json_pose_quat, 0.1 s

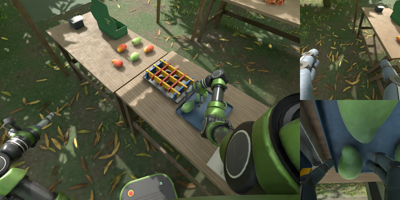R 521 -425 45, -25 34 -91, -80 -60 0, 66, tips 0 -42 145, 12 41 147, -12 41 146. L 471 384 298, 77 28 -57, 34 -94 0, 126, tips 0 75 145, 12 -74 147, -12 -74 147. Base. Head -16 57. Camera 101 -20 862, 53 -15 -84, -27 -96 0
{"right": {"position": [0.521, -0.425, 0.045], "rotation": [0.098, -0.873, 0.437, 0.194], "gripper": 0.066, "thumb": [0.000, -0.042, 0.145], "index": [0.012, 0.041, 0.147], "middle": [-0.012, 0.041, 0.146]}, "left": {"position": [0.471, 0.384, 0.298], "rotation": [0.082, -0.874, -0.153, -0.454], "gripper": 0.126, "thumb": [0.000, 0.075, 0.145], "index": [0.012, -0.074, 0.147], "middle": [-0.012, -0.074, 0.147]}, "base": [0.000, 0.000, 0.000], "head": [-0.273, 0.992]}

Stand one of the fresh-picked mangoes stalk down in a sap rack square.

{"right": {"position": [0.521, -0.425, 0.038], "rotation": [0.098, -0.873, 0.438, 0.193], "middle": [-0.012, 0.042, 0.146]}}
